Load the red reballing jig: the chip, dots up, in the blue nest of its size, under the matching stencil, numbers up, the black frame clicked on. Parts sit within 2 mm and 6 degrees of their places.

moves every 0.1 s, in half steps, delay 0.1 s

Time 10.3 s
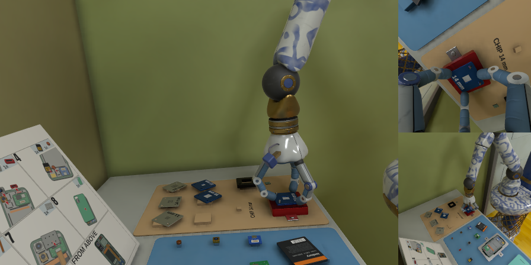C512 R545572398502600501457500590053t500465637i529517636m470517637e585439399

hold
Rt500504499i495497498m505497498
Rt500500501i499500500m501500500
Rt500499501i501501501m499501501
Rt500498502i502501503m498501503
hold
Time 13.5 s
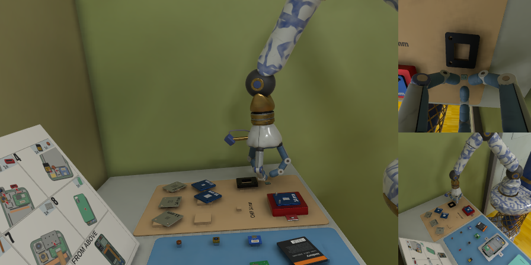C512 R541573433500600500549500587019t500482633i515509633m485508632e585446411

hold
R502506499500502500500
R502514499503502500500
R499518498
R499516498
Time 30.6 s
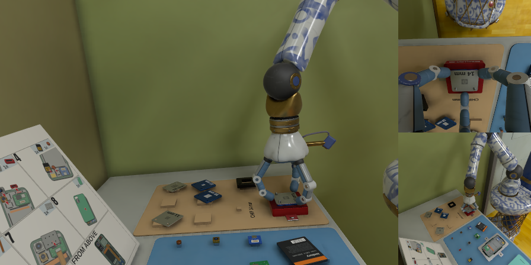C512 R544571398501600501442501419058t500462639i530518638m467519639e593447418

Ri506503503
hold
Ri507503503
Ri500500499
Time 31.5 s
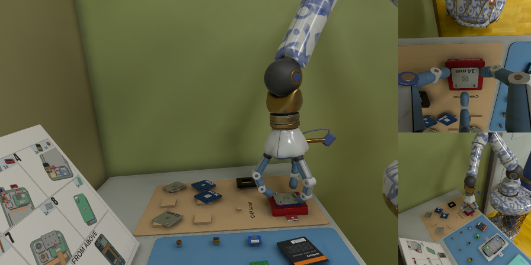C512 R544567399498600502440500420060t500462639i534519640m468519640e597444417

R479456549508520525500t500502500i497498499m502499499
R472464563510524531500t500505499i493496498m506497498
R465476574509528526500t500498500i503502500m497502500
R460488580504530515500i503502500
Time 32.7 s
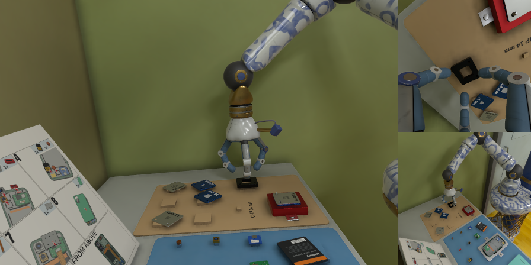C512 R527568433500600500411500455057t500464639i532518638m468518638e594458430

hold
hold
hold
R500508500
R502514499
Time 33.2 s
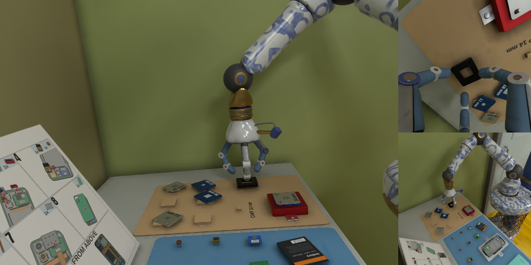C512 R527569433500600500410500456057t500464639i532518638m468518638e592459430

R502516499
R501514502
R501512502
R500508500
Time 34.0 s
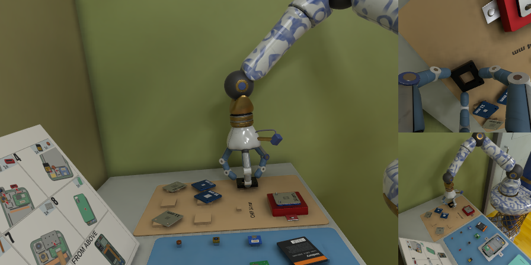C512 R527573433500600500410500456057t500463639i532519638m468518638e591460431

hold
Rt500503498i497498499m503498499
Rt500506497i494496498m506496498
hold
Rt500504499
Rt500503499
R500504500
Rt500503499i495497499m505497499
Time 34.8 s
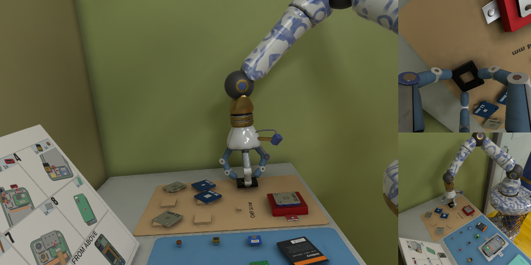C512 R527573433500600500410500456053t500466636i530517637m470517637e591460431

R502498499500502500500t500504498i494496498m506497498
R502486496501504502500t500505498i493496498m507496498
R505470491504512505500t500506498i492495497m508496497
R510458481506526510500t500507497i491495496m508495496
R517458470507538515500i490494496m509494496e527440457
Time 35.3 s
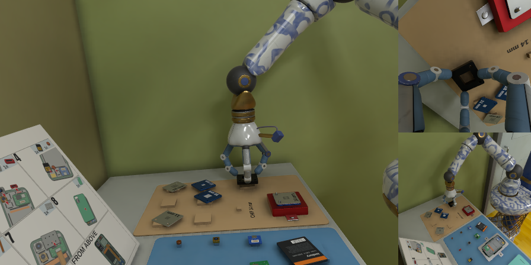C512 R528568431496600503406497465053t500466637i530517637m471517637e594454427

R520464462507546520500t500508497m510494496
R522472458504550523500
R524478454502552524500
R526484453500554521500
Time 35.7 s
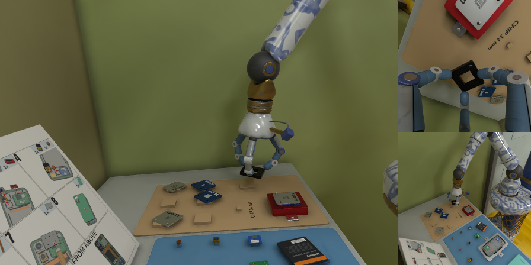C512 R532562424484598510401484494053t500466637i530517637m471517637e597444417

R526488453494554518500
R526492453488554510500
R524494451483554504500
R523498452482554497500
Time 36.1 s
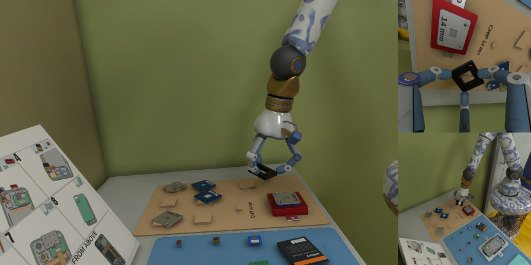C512 R537560413478597512411475538053t500466637i530517637m471517637e599433400

R521502454481554490500
R521508456480552485500
R519510458480552483500e485510510
R518514462485550482500e479512510
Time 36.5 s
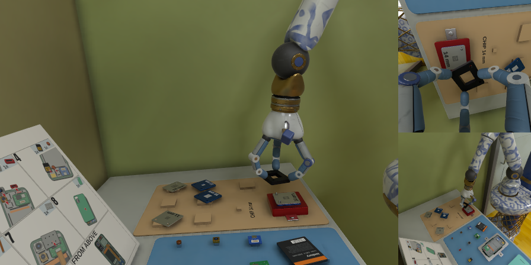C512 R542561403490599505431489571053t500466637i530517637m471517637e597433398

R514518467489548483500e473514505
R511522475493540488500
R507522486496528493500
R503516495499514496500
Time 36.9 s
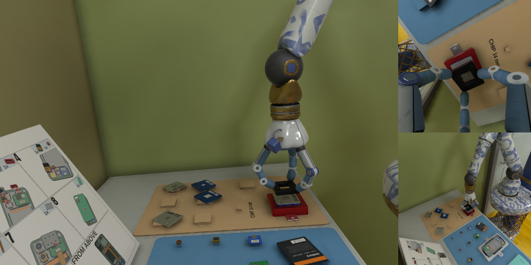C512 R545565398499600501452499588053t500466637i530517637m471517637e593435398

hold
hold
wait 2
R500500500
R500504500500502503500
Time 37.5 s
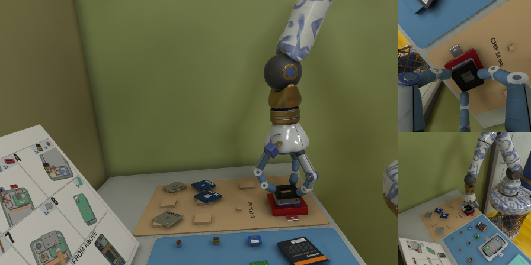C512 R545567398501600501456500590053t500466637i530517637m471517637e590437399

R500506500
R500508500
R500508500
R500508500
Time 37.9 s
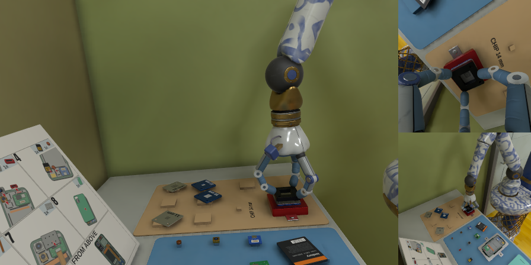C512 R545568398500600501456499590053t500466637i530517637m471517637e590437399

R500508500
R500506500
R500504500m509493496
R500504500
hold
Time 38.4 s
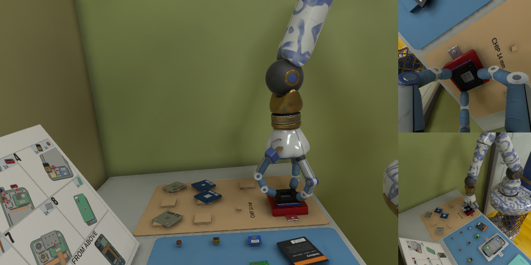C512 R545569398499600501456499590053t500466637i530517637m470517637e588438399

hold
R500502500
R500500500
R500498500
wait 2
Rt500504498i495497498m505497498
Rt500500499i499500500m501500500
Rt500499501i501501501m499501501
Rt500498503i502501503m498501503
Ri502501502
Ri501500501
R500492500
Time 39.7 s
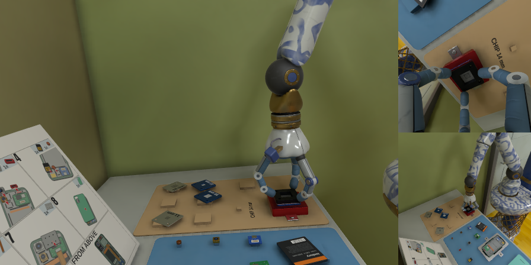C512 R545569398499600501456499590056t500464639i532518639m469518640e589438399

R500478500t500500499
R500458500501500504500t500496504i504502506m496502506
R498438501502500509500t500491507i509506507m491505506
R497422503506500516500t500491506m491505505
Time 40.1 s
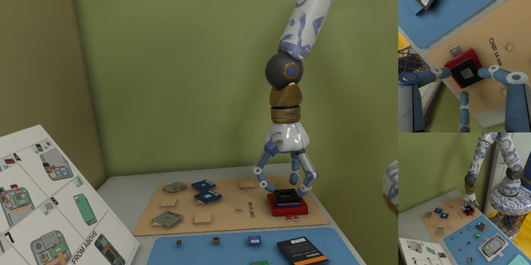C512 R545563398497600501456498590062t500462641i534519642m466519643e596433395

R494414502508500525500t500493504i506504503
R496418501510500531500
R496428501512500529500t500498500m499501500
R496442501508500522500t500499500
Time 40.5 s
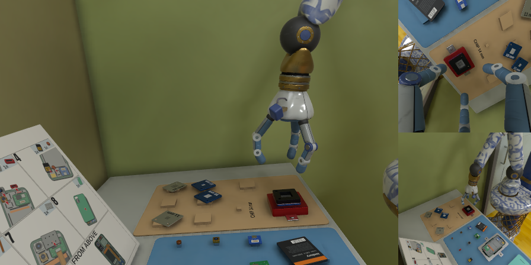C512 R543546398479598507458484589079t500453647i541524647m459523646e613425379

R496458501504500515500
R498476501502500509500
R500488500
hold
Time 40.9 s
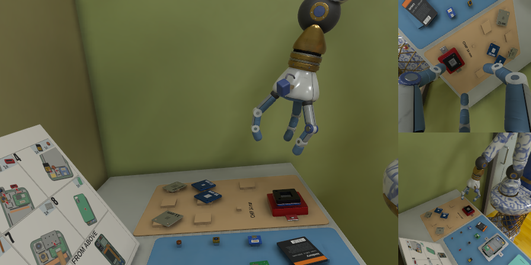C512 R543538399470595511460477589080t500452647i542524647m459524646e617424371

hold
hold
hold
hold
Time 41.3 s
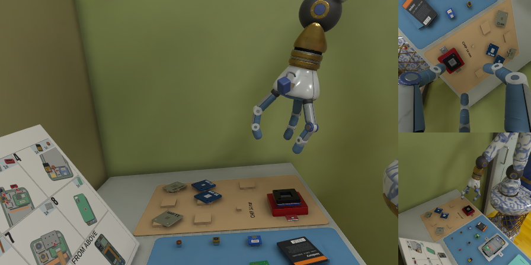C512 R543538399470595511460477589080t500452647i542524647m459524646e618424370

hold
hold
hold
hold
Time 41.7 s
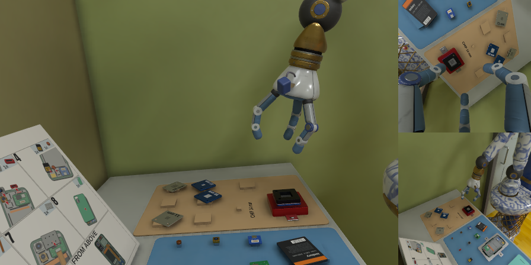C512 R543538399470595511460477589080t500452647i542524647m459524646e618424370

done
